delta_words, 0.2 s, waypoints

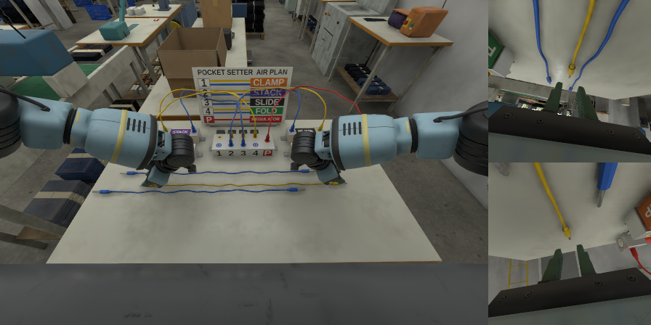R 320 474 311, 74 67 0, 0 0 100, 28. L -323 475 301, -73 68 0, 1 1 -100, 28. Base. Head 0 52. Camera 1331, 0 79 61, 100 0 0

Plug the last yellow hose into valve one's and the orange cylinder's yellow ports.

R right 1 down 13 away 1 tipaway 0 L right 1 down 12 away 3 ccw 1 close 5 B500500500
